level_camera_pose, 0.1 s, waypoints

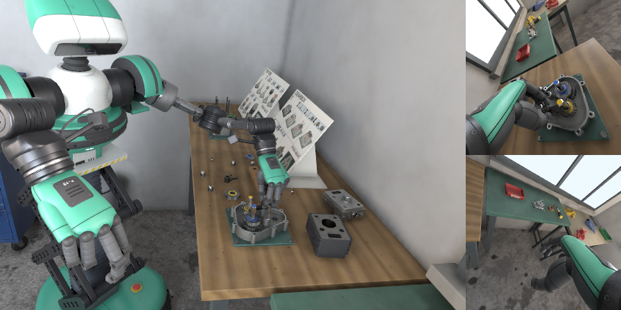R -164 351 345, 0 100 1, 86 1 -52, 58, tips 15 10 125, 24 83 125, 6 84 126, -10 40 66, -22 39 59. L 142 504 759, -3 100 -1, -44 0 90, 13, tips 15 -32 124, 24 -60 126, 7 -60 125, -10 -42 56, -22 -42 51. Base. Camera 574, 4 43 90, 100 -10 0
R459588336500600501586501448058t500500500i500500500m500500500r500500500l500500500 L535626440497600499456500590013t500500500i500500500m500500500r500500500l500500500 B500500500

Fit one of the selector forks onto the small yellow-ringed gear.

R459588336500600501585501448058 L535626440497600499455499589016t500501500i500498500m500498500r500501501
